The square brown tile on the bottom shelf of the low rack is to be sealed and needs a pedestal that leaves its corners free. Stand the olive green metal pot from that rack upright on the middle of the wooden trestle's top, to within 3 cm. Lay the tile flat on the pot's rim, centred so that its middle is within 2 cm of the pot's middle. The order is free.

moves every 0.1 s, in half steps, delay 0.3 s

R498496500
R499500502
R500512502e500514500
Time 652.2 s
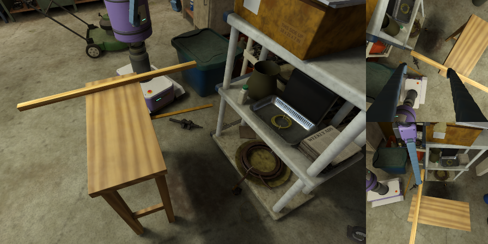C549 R464589474499600500424500436190e429426559

R500526502e500530500
R499540502e500542500
R498548500e501546498
R498550500e501546496
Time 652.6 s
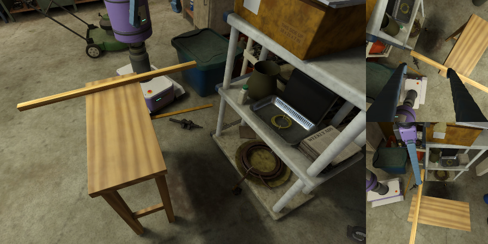C549 R464592474499600500424500436190e429427559

R500544500e501544498
R500536502e500540500
R499536502e500540500
R498536500e500540500
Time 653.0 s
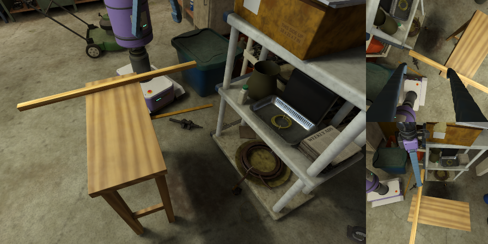C549 R464601474499600500424500436190e429437558

R498536500e500540500
R500534502e499538502
R500536502e500540502
R499538502e500542500
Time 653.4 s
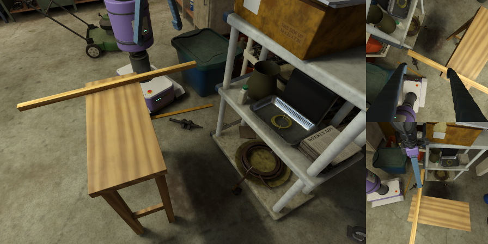C549 R464610474499600500424500436190e429446558

R498534500e499540502
R498524500e497536505
Re499520504
hold
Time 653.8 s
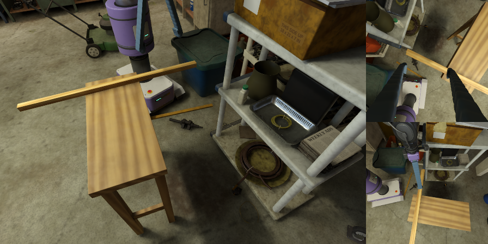C549 R464619474499600500424500436190e429454558

R500496500
hold
hold
R512500497497496497500
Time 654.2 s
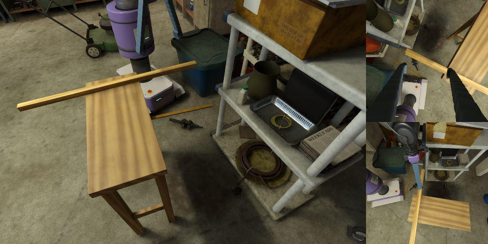C549 R464622474499600500424500436190e429459559

R529504493495492495494
R548510486492488492500
R565514480489484488489
R580518476485478483500
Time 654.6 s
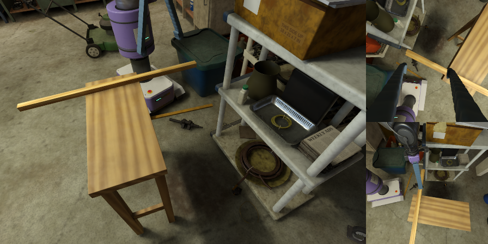C549 R466622473501600499425500434190e429459559

R594520472483474480495
R601522468482474478500
R603524468484474477495
R599526469483474475500
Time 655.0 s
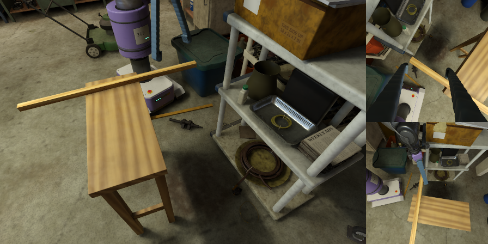C549 R482626469510599492435500424174e432460559

R594524470485474475500
R586522472488476476500
R580522474490478478500
R575522477490480478500
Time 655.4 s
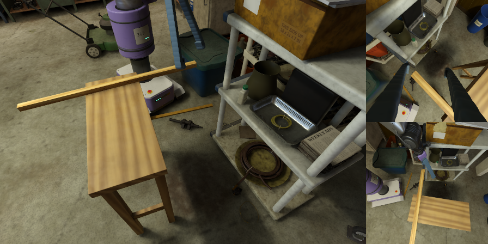C549 R504632462527595485451500413169e436463555

R573520478490480478497
R577524479492478475500
R583528477494476475500
R589530476493474473500
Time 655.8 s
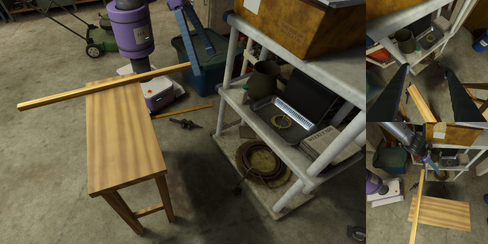C549 R521638457542589484466500406169e440470547

R596532480495472470500
R597534484496472468500
R598536488496472468500
R594534497496474468500
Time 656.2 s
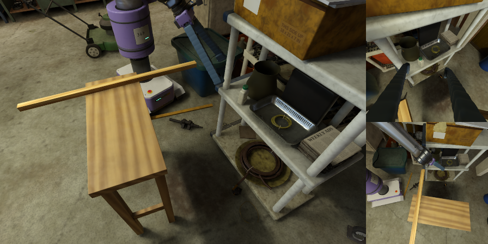C549 R539645453558581491484500401166e444481535

R590532504499474469500
R577526510499478473500
R561522514500484477500
R543512514501488481500
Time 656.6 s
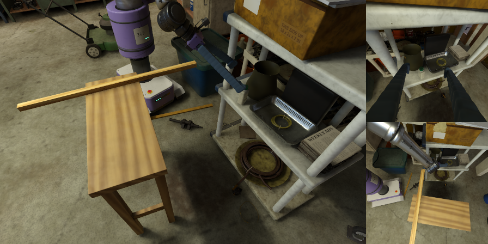C549 R557653451572570502502501400166e449502519

R530508511500492485500
hold
hold
R498494500
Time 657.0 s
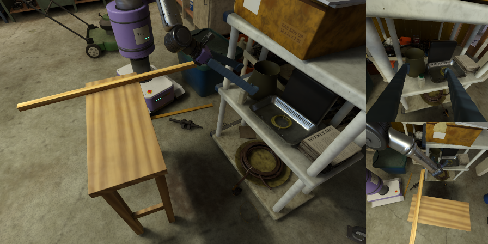C549 R571658453580559514516501401166e454520510

hold
hold
hold
R499494502
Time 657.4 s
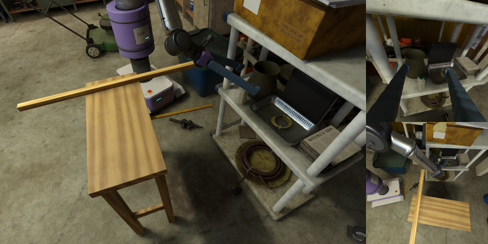C549 R573659454582556515518500402166e454523509

R499492502
hold
hold
hold
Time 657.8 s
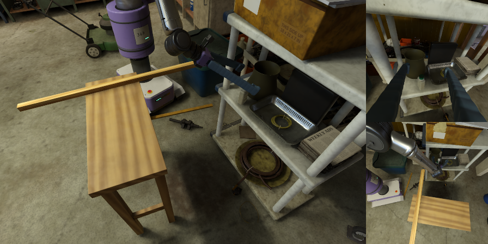C549 R573659454582556514518500402166e454523509

hold
R509500510501498498500
R522506521501494496500
R535516534502490493500
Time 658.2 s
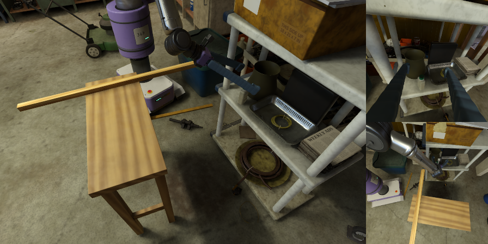C549 R573659454582556514518500402166e454522509

R547520546502488491500
R555526556503488487500
R558526558503488487500
R552524551503488487500
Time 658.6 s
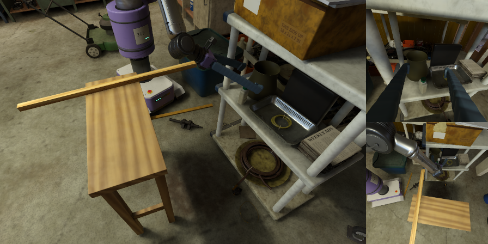C549 R577661458582554518522500402166e457527508

R549518546503490489500
R539516540502492491500
R539514540502492491500
R537512534502492491500
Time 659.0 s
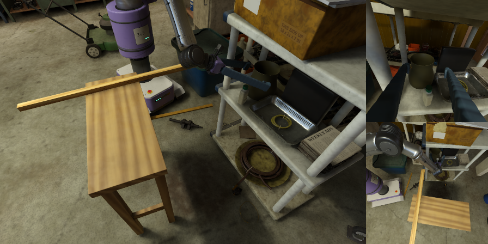C549 R589667470584547528531500405166e465539507

R534514531502494493500
R538508530502494493500
R538506530502496493500
R534504522501498496500
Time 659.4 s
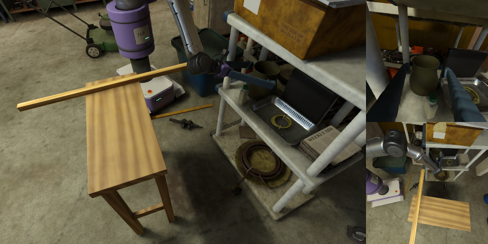C549 R599671479584541535538500408166e470549507

R527500516
R515496511
hold
hold
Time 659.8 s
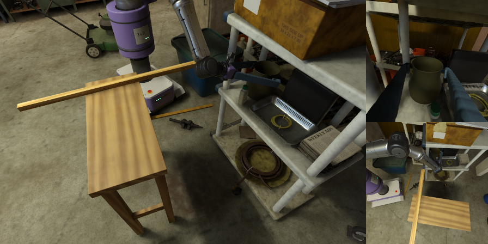C549 R606673484584538538541500409166e475556509

hold
hold
R498496500500500500460
R498496500500500500460
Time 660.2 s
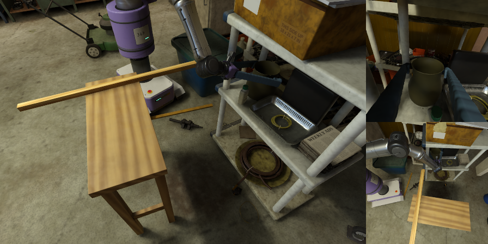C549 R608673485585538538541500409166e477556510

R500496500500500500460
R500496500500500500472
hold
hold
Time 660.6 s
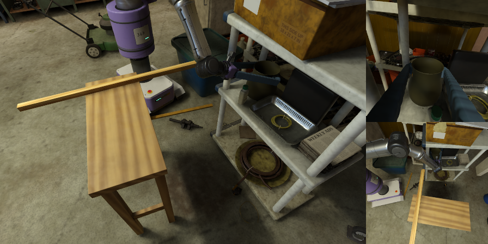C549 R608673485585538538541500409138e477556510

hold
hold
R499482502
R499466504501500498500
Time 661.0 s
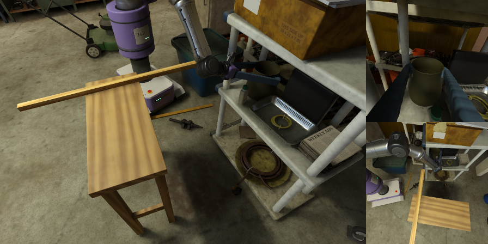C549 R608673485585538538541500409138e477557510

R500448506
R500436506501498498500
R498434507501498496500
R494432501
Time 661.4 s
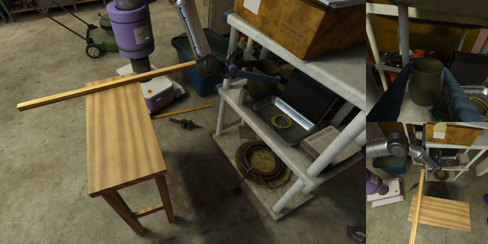C549 R608671485585537538540500409138e476555510

R488424493502500493500
R482414484503502495500
R472412470503506495500
R462414464501508496500
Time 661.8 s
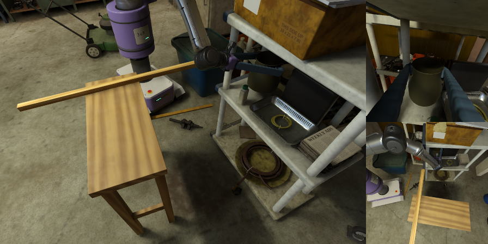C549 R608659486586534538540500409138e475546511

R454426458501508496500
R451444461500506498500
R444456458500510498500
R435458454500512498500
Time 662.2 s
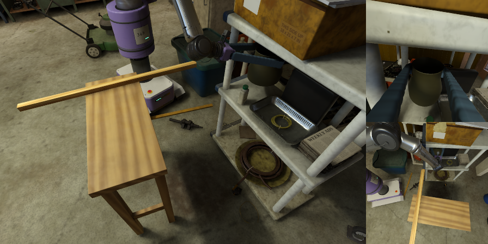C549 R602642480589530534536500407138e468534511

R424466453500512500500
R415470447500512502500
R408472445500516500500
R404478448500516500500
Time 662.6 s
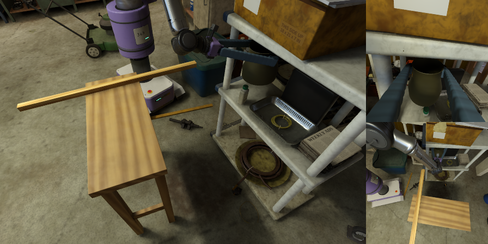C549 R590633471592529527528499404138e459524510

R403480450500516502500
R405482450500514502500
R405480452500516502500
R406484454500516502500
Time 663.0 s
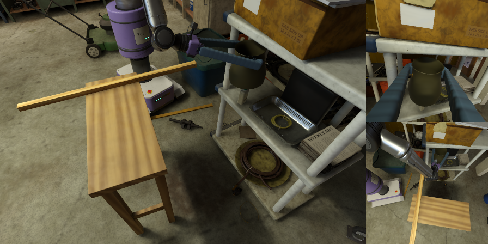C549 R571628459594529515516499401138e446515509

R404480456500516502500
R401480453500516502500
R400478453500516502500
R402480455501516504500
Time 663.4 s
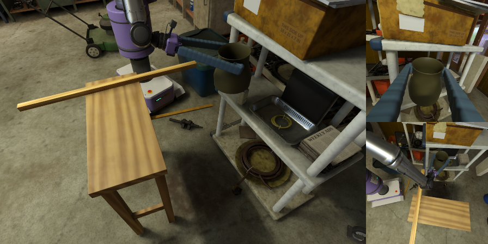C549 R548625447595530502502500400138e432508509

R400478453501518504500
R400478453500518502500
R400478453500518502500
R400478453501518504500
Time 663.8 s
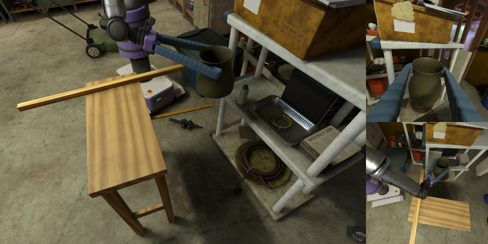C549 R527622436594532489489500401138e419501511

R398478456501518504500
R398478456500518502500
R398480454500518502500
R398480454501518504500
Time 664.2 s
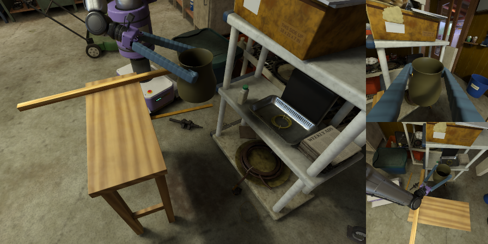C549 R508619427592534478477500403138e407495513

R400478455501520504500
R400478455500520502500
R401480457500518502500
R402482456500518500500
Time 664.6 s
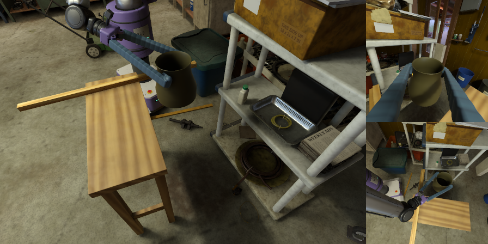C549 R486616417587536466464500407138e396491517

R400480455500520500500
R398484456500520502500
R398488456500520502500
R400490455500520500500
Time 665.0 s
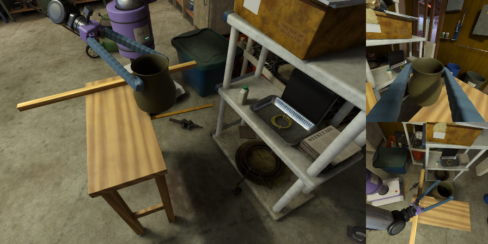C549 R462613405580537453450500414138e387488520

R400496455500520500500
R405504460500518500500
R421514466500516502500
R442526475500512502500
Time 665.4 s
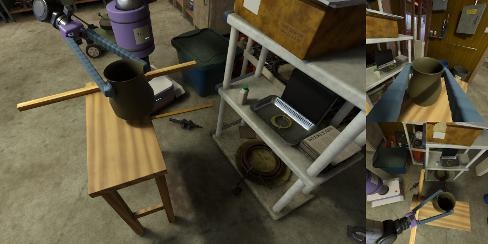C549 R443612396574537443439500421138e378487522

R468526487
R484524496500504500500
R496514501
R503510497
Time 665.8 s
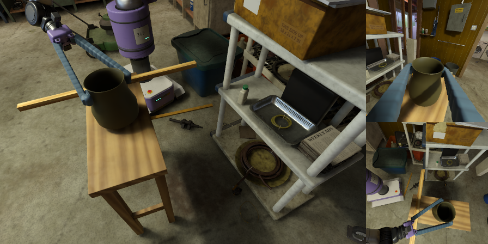C549 R425617388566538435430500428138e372490521

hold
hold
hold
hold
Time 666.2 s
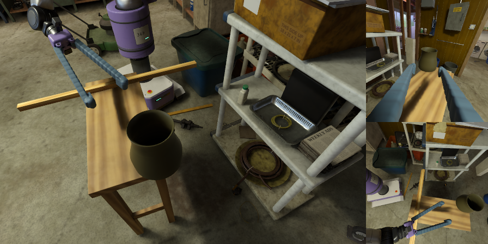C549 R424619388566537435430500429111e371492519

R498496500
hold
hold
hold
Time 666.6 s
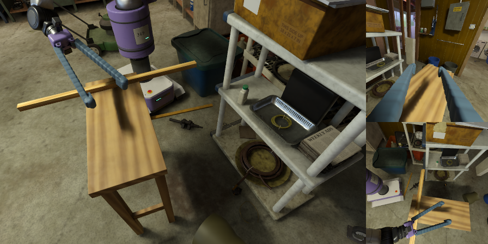C549 R424619388566538435430500429111e371492519

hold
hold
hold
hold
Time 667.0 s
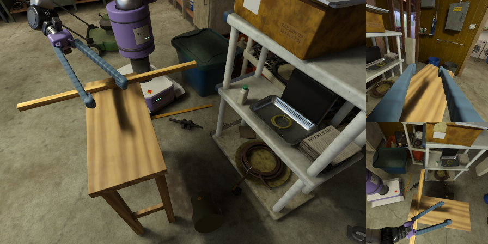C549 R424619388566538435430500429111e371492519

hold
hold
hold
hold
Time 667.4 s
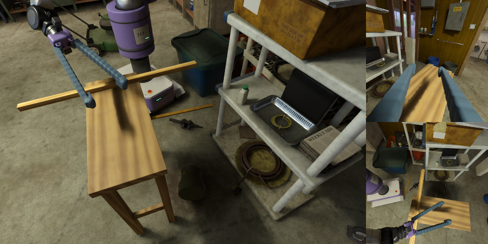C549 R424619388566538435430500429111e371492519

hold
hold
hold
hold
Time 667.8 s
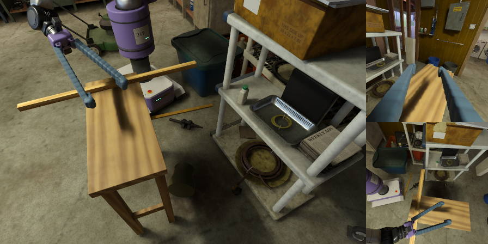C549 R424619388566538435430500429111e371492519

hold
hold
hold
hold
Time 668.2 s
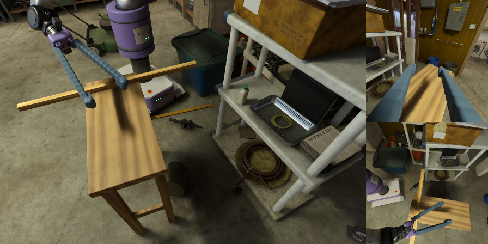C549 R424619388566538435430500429111e371492519

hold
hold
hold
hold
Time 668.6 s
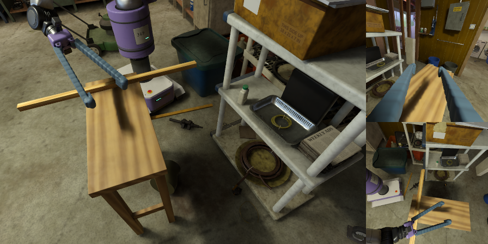C549 R424619388566538435430500429111e371492519

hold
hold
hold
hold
